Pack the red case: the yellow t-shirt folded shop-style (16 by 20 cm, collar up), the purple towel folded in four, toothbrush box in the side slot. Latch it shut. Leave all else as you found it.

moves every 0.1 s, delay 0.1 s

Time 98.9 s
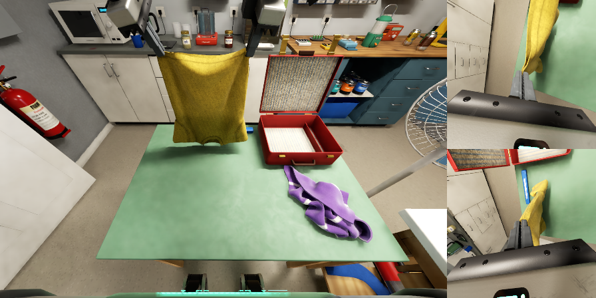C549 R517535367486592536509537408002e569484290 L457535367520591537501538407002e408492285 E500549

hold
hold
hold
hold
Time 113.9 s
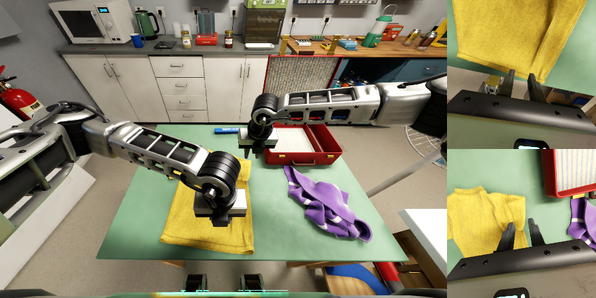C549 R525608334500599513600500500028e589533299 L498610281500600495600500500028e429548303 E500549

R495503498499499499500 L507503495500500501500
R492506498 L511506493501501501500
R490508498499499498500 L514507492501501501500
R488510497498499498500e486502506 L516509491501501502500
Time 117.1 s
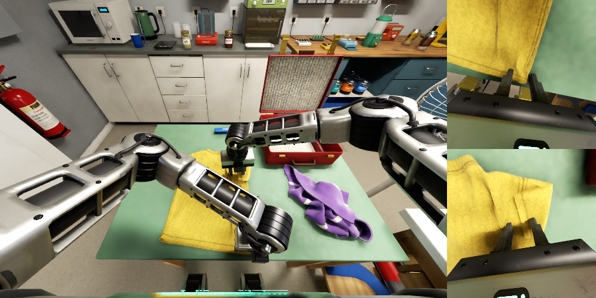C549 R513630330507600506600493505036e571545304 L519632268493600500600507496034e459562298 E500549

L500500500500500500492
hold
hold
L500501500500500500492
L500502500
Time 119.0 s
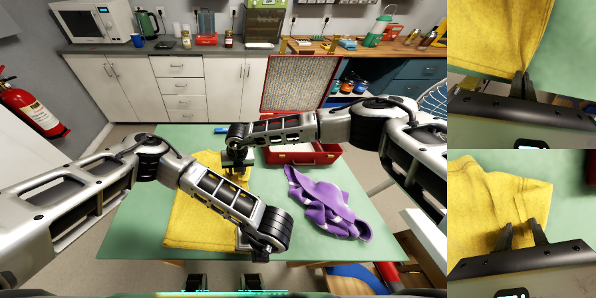C549 R513630330507600506600493505036e571545304 L519632268493600500600507496003e459562298 E500549

R503502501499500500500
hold
hold
hold
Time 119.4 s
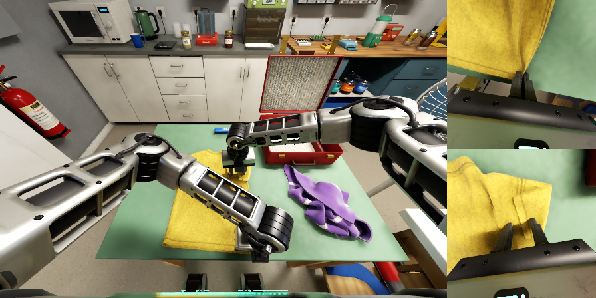C549 R514631331507600506600493505036e571545304 L519632268493600500600507496003e459562298 E500549

R500500500500500500492
hold
R500500500500500500492
hold
R500500500500500500492
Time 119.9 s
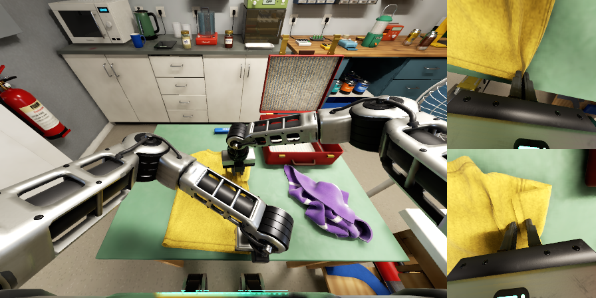C549 R514631331507600506600493505020e571545304 L519632268493600500600507496003e459562298 E500549

hold
R500500500500500500495
hold
R500500500500500500497
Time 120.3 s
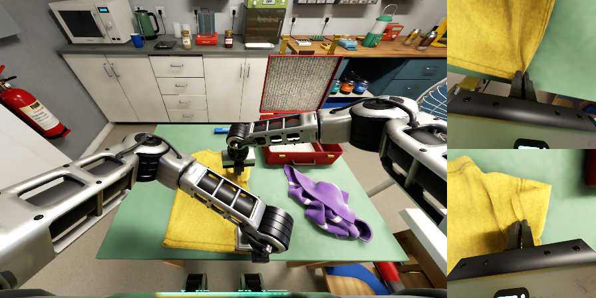C549 R514631331507600506600493505004e571545304 L519632268493600500600507496003e459562298 E500549

hold
hold
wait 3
R500498500 L499501500500500499500
R500494500500499500500 L499499500
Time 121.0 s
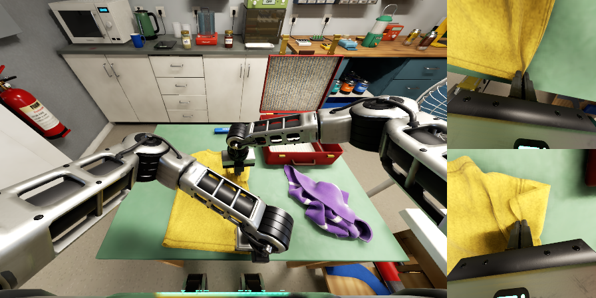C549 R514630331507600506600493505002e571545304 L519632268493600500600507496003e459562298 E500549

R500490500 L498496501500499498500
R499488500501498500500 L498493501
R498487500 L497492500500500498500
R498487500501498500500 L496492500500500498500
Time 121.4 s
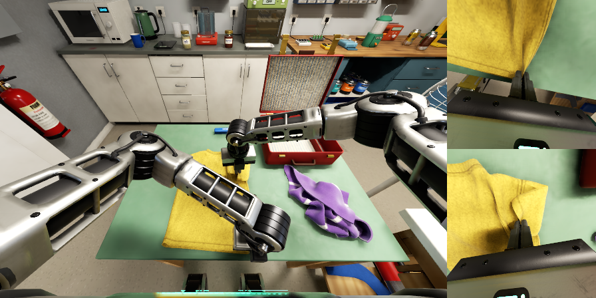C549 R514626330507600507599493507002e572543304 L518630269495600500600505497003e457561299 E500549

R496487500501497500500 L496493501500499496500
R494488501502497499500 L495493501499499494500
R490488501502497498500 L493493501499499494500
R488489501502496498500 L492494500500500494500
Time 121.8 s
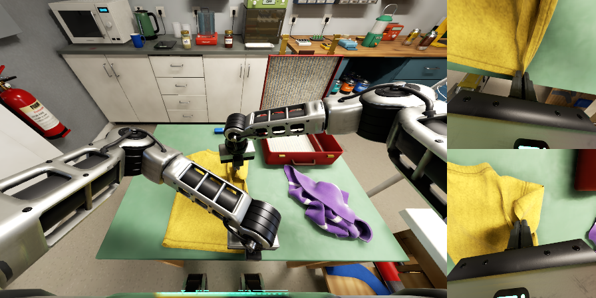C549 R511619331508599510599491511002e571539305 L515626269503600500600497498003e450560301 E500549

R486490500502496498500 L492495500500500493500
R485492500502496499500 L492496500500499493500
R485495501502496499500 L492497500500499493500
R486499501502496498500 L492499500500500494500
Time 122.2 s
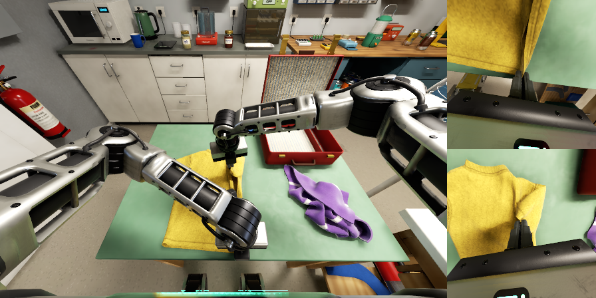C549 R505616331509599513598489516002e567537306 L512624269512599500599488499003e443559301 E500549

R486501501503497498500 L492500500500500494500
R485502500503497499500 L492501500500499494500
R485503501502497499500 L492501501500499495500
R485504501502497499500 L492501500500499495500
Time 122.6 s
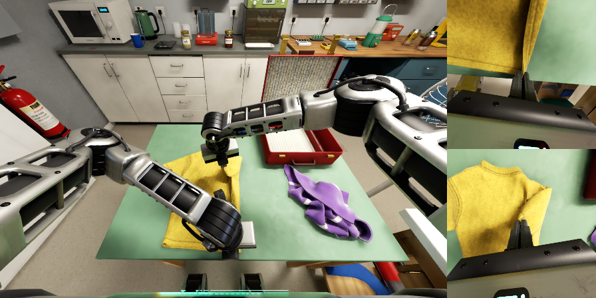C549 R499617331510598517597486521002e560538307 L509624269521598500598479499003e434560300 E500549

R485505500502497499500 L493502500499500494500
R485505500502497499500 L493502500500500494500
R486505501502496499500 L493502500500499494500
R487506500502496499500 L494502500500499495500
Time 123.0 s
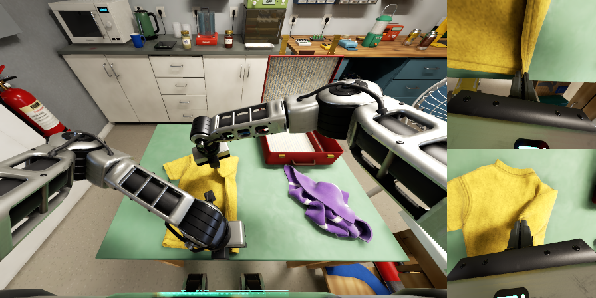C549 R492619332511597521595483526002e551540306 L505625269530595500595470500003e423561297 E500549

R488507500502497499500 L494503500500500495500
R488508501502497499500 L494504500500500495500
R489510501502497500500 L494505501500500496500e486499495
R489511500502497500500 L495506501500500496500e487499495
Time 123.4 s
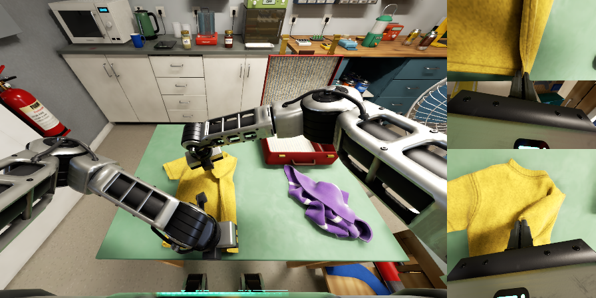C549 R486623332511596524594482529002e546542306 L502626269537593500593463501003e416561294 E500549

R491511500 L496506500500500496500
R492510500501498499500 L496505500500500496500
R494509500501498499500 L497504500500500497500
R496506500501498500500 L498504500500500498500
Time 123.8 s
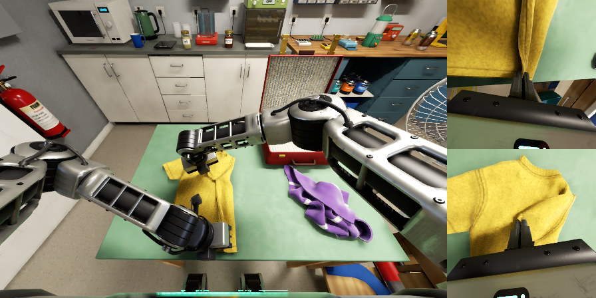C549 R483627332512596526593480532002e541545304 L501629269542591500591458500003e411562291 E500549

R498503500
hold
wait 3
R499501497
R498502494500500499500
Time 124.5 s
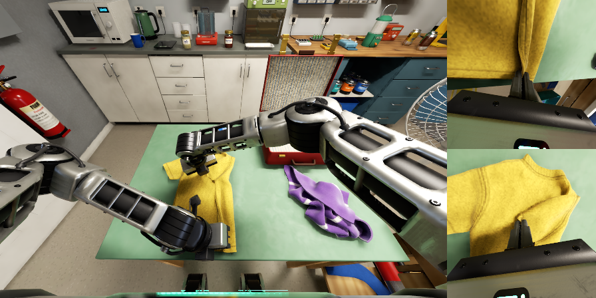C549 R482628332511596527592480533002e541546304 L500629269542591500591458501003e411562291 E500549

R497502493
R498502494
R499502496
hold
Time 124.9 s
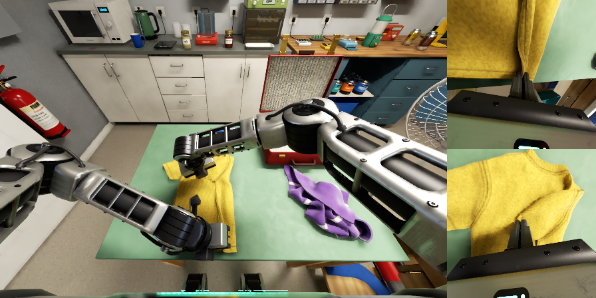C549 R481629329512596527592479533002e540546304 L500629269542591500591458500003e411562291 E500549

hold
hold
R500499500500500500520 L500500500500500500519
hold
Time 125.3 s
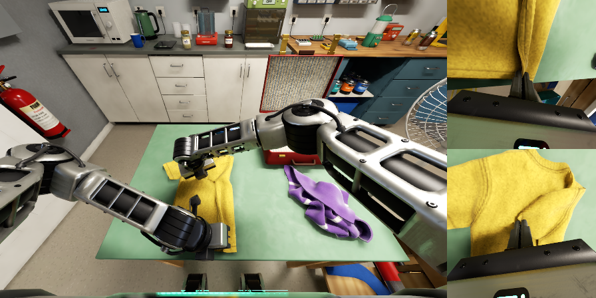C549 R481629329512596527592479533016e540546304 L500629269542591500591458500011e411562291 E500549

hold
hold
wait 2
R496498500499500501500 L494498500500500501500
R493494500499500502500 L487495501500500503500
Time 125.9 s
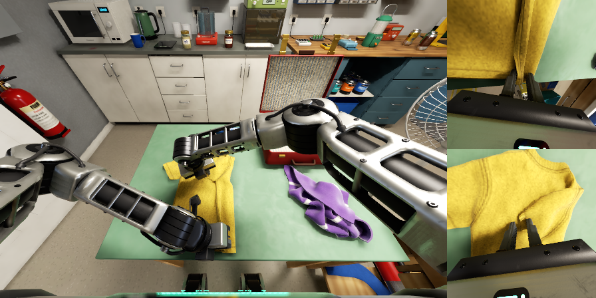C549 R481629329512596526592480533022e540546304 L500629269542591500591458500022e411562291 E500549

R493489500499500503500 L484491500498501506500
R495485500498500504500 L484488501497501509500
R499482499496501505500 L485485504495501512500e507476514
R501480498496501505500 L486484506494501514500e511473517
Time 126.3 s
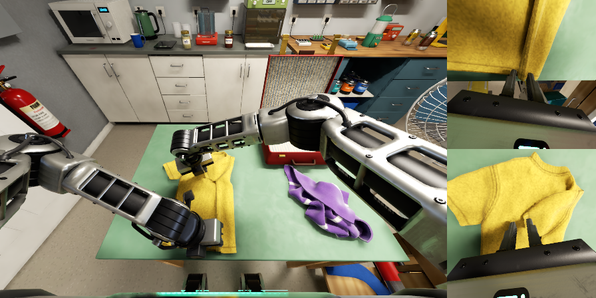C549 R479622328506597523594487533022e542543305 L492624270530595496595470501022e409554294 E500549

R503481498496502504500 L485484509494500513500e507475512
R506483497496503503500 L484484511496499510500e499478506
R513483495496504502500 L481484514498499507500e491477501
R520484493497504501500 L479484516499499506500e487479497
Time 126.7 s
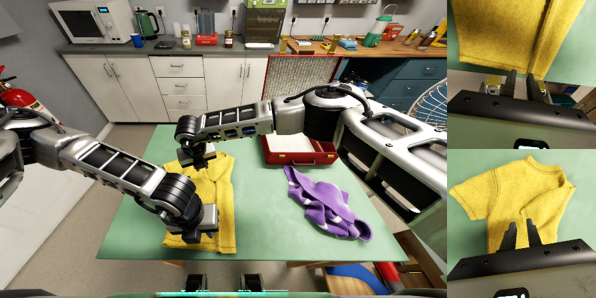C549 R482614327502599517595493530022e549539306 L485617275515598490599485503022e409543297 E500549

R525484491497504502500 L478485520499498505500
R528486489497504502500e531486501 L477486522500498505500
R528488488497505501500e531488499 L475487524500498505500
R526489487497505501500 L475488525500498505500
